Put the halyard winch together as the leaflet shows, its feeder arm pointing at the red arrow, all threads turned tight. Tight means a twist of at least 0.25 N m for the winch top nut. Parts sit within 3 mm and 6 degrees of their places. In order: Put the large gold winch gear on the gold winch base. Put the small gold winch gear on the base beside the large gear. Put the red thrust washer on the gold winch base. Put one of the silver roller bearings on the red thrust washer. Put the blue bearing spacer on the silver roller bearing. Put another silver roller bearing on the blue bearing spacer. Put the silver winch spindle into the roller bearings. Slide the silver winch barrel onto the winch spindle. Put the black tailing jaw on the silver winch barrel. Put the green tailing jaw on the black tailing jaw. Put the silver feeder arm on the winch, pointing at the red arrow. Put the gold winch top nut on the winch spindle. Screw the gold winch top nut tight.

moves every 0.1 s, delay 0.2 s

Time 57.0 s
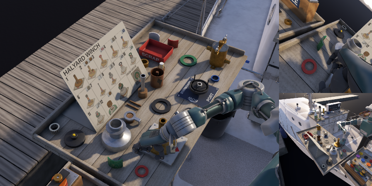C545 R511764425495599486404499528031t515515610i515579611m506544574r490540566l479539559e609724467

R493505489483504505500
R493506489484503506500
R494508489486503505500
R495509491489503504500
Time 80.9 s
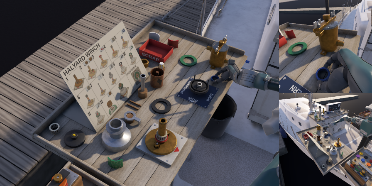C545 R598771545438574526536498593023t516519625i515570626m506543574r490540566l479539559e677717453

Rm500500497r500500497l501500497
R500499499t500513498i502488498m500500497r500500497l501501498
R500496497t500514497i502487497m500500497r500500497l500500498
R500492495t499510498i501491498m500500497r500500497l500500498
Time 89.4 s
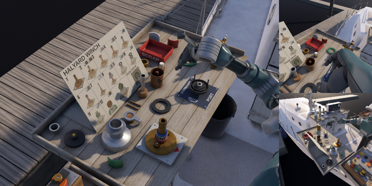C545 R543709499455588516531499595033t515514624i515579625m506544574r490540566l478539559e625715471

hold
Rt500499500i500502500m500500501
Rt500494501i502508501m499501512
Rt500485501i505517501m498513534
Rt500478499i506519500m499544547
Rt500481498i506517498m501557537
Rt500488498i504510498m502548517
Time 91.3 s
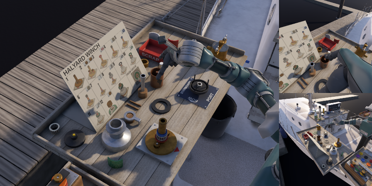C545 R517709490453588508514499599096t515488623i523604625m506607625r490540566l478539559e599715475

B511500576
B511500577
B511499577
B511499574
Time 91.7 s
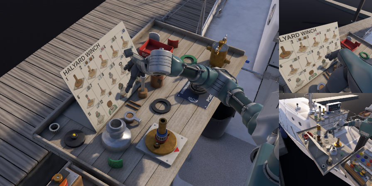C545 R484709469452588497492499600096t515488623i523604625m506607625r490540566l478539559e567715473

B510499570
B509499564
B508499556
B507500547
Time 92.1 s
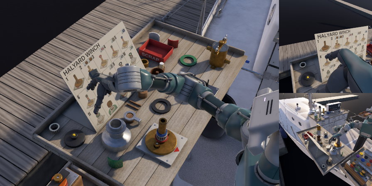C545 R457709443454588487470499595096t515488623i523604625m506607625r490540566l478539559e538715465

B505500537
B503500526
B502499514
hold
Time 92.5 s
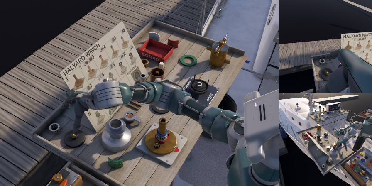C545 R444709424456588481458499591096t515488623i523604625m506607625r490540566l478539559e523715458

hold
hold
hold
hold
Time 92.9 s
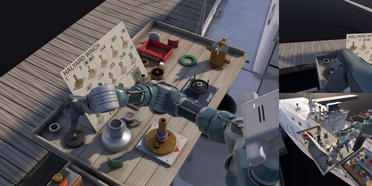C545 R443709422456588480456499590096t515488623i523604625m506607625r490540566l478539559e522715458

hold
hold
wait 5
R498503503501501499500t500509501i501496500m500495500
R493507507501503498500t500515501i501490500m500489500
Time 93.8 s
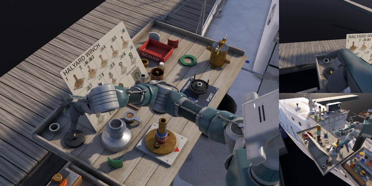C545 R443709422457588480456499590096t515488623i523604625m506607625r490540566l478539559e522715458

R487512513501505498500t500516501i500490500m500487500
R483516518502506497500t500513500i500493499m500487500
R479521523502508495500t500507500i500492499m500488500
R476526526502510494500t500504500i500499500m500499500l501500500
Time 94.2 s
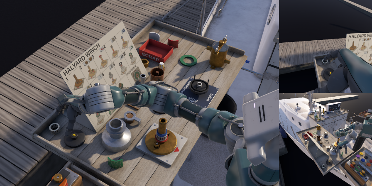C545 R439713427458589483461499592076t515503624i524593626m506595625r490540566l478539559e522716457

R476529527503511494500t500509500i500496500m500497500r500500499l501500499
R477530528503511494500t499502500i500496500m500496500r499500500l501500500
R479531528502512495500t500503500i500498500m500497500
R481533527502514495500t500507500i500495500m500495500r500500498l500500499
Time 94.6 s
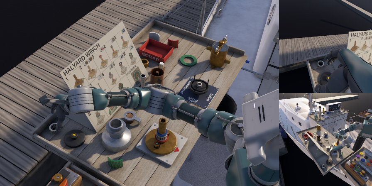C545 R428725439465593492475499597062t515512624i524588625m506588625r490540565l479539559e518717453

R484536526501514495500t500498500i500498500m500499500r500500501l500500501e489502484
R487538524501514496500e488502483
R491539525501515498500r500500501l500500501e491505484
R494539525501514499500
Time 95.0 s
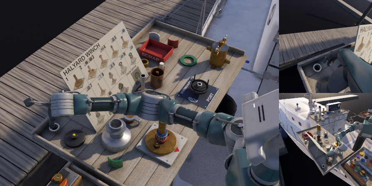C545 R421741452473596499494499600055t515514624i524584625m506584625r490540565l479539559e513718446

R496535523501512500500
R497531518500510501500
R498522511500507501500
R499514505501504500500
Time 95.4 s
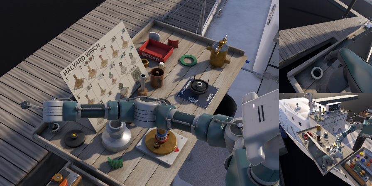C545 R418757463475597505514499599059t515510624i524584625m506584625r490540566l478539560e510721440

R500506501
hold
R501499499500500501500
hold
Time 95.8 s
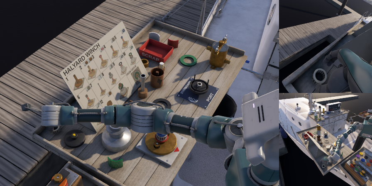C545 R417763466475597507519498598059t515510624i524584625m506584625r490540566l478539560e509722438

hold
Re498494500
Re498488503
R502498499e497487503
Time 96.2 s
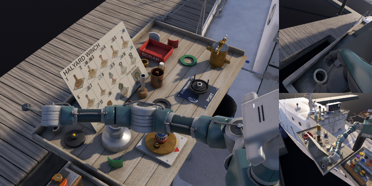C545 R417763466474596506519499598059t515510624i524584625m506584625r490540566l478539560e509721438

Re497487502
Re497488501
Re498487501
R502499499e497487500
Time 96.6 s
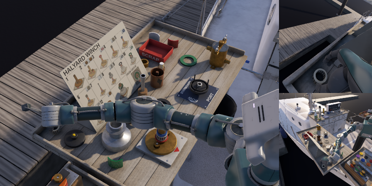C545 R416763466474596507519498598059t515510624i524584625m506584625r490540566l478539560e509715440

Re497488499
hold
hold
hold
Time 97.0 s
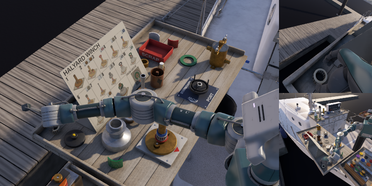C545 R417763466474596507520498598059t515510624i524584625m506584625r490540566l478539560e508711441

R501505498t500504500i500497500m500497500
R500511498499500499500t500506500i500495500m500495500
R500512498i500495500
R501508499t500504500i500495500m500495500
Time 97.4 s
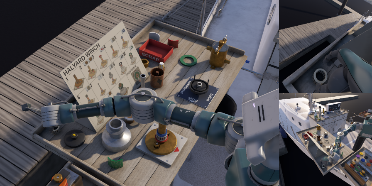C545 R416765466474596506519499598056t515512624i524582625m506583625r490540566l478539560e508712440

R502504499t500504500i500495500m500495500
R502502499i500495500m500495500
Rt500504500i500495500m500495500
Rt500504500i500495500m501495500
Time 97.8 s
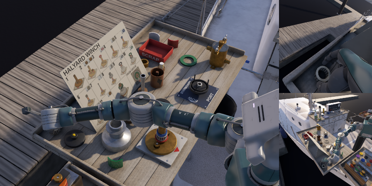C545 R416768465475597506519499598044t515517624i524576625m506576625r490540566l478539560e507713439

Rt500504500i500495500m501495500
Rt500499500i500500499m500495500
Rt500506499i500497499m500498499
Rt501513498i499494499m499496499r500500497l501500498
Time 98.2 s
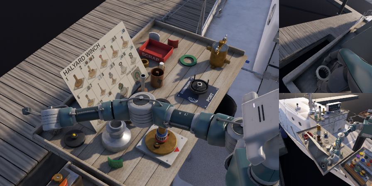C545 R416768466475597506519499598039t515518625i524572625m506571626r490540566l478539560e507713439

Rt501517497i499493499m500496498
R502496498t501513497i499494499r500500497l501500497
R503492497500499501500t501513498i499493499m500494499r500500497l501500497
R504487495500498501500i499492499r500500497
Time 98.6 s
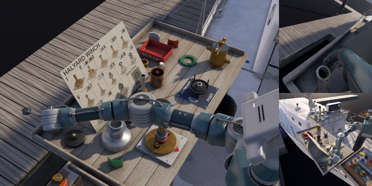C545 R416768465475597506519499598036t515521624i524572625m506571625r490540563l479539557e507713439

R508480490500496500500t501513498m500494498r500500497l500500498
R512474482500492500500t501514497r500500497l500500498
R517469475500489500500t502515497i499492498m500493497l500500498e515486526
R520466470500487500500t502517497i499491498r500501497l500501498
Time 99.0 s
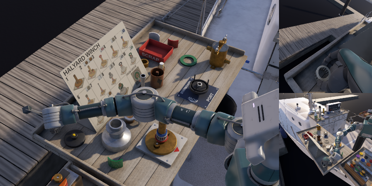C545 R419759460474596503510499599036t515520624i524572626m506571625r490540559l479539554e511710446

R522465467500486500500t502518496i499490498m500492498
R522465466500486499500l500501499
R521465466500486499500r500501499l500501499
R520465466499486500500
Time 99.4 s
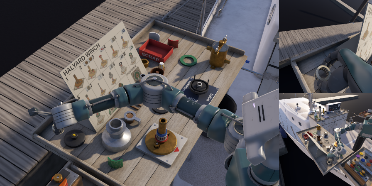C545 R427746447474596499493499600036t515520624i524571626m506570625r490540557l478540552e518704456

R519463467499486500500e506486508
R517463467500486499500r499502499l500501499e503484503
R514465470500487499500e500485500
R512470474500489500500e501488500
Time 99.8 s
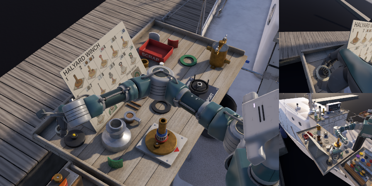C545 R435731433475597494472499596036t515521624i524571626m506571625r490542556l478541551e521698459

R509477481500492500500
R506485488500495500500
R503491493
hold
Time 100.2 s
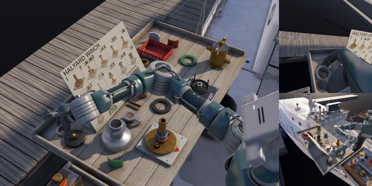C545 R438721424476597491460499592036t515521624i524571626m506571625r490543556l478542551e521694459

hold
hold
B498498500
B494493500
B487485499
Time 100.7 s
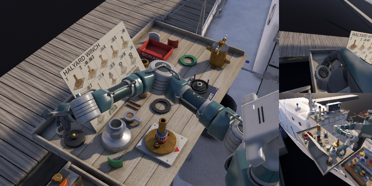C545 R439720424476597491460499592036t515521624i524571626m506571625r490543556l478542551e522694459

B480476499
B473469499
B468463499
R501499498500499500500 B463458499
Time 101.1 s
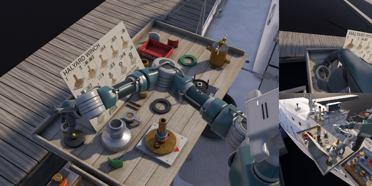C545 R445720431476597491460499592036t515521624i524571626m506571625r490543556l478542551e531694468

B460454499
B458451499
B457450498
B456449498
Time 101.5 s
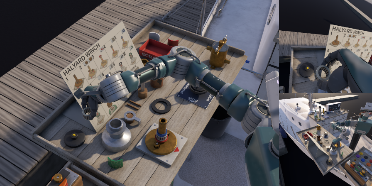C545 R463720450476597490460499591036t515521624i524571626m506571625r490543556l478542551e549694487

B457450499
B459453499
B462457499
B466461499
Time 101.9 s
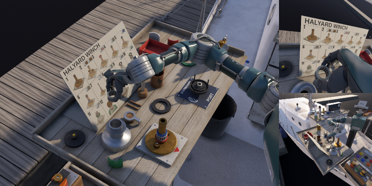C545 R484720472476597490460499592036t515521624i524571626m506571625r490543556l478542551e569694508

B471466500
B477473499
B483480499
B490488500
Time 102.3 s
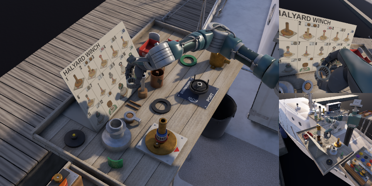C545 R499720487476597491460499592036t515521624i524571626m506571625r490543556l478542551e583694522

hold
hold
hold
hold
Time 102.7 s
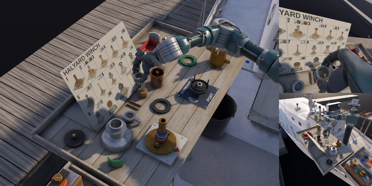C545 R503720491476597491460499592036t515521624i524571626m506571625r490543556l478542551e586694525

hold
hold
hold
hold
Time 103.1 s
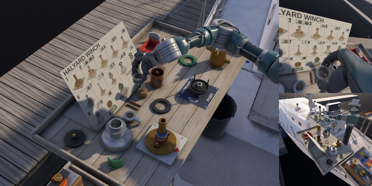C545 R503720491476597491460499592036t515521624i524571626m506571625r490543556l478542551e586694525

R501499498
R504500494500498500500
R508501489500496500500
R512503481500492500500
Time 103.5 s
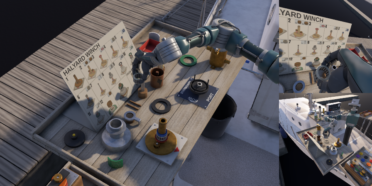C545 R503720491476597491460499592036t515521624i524571626m506571625r490543556l478542551e586694525

R515504474500489500500t503518496
R519506467500487500500
R522507462500485500500
R523507459500483500500e499502499
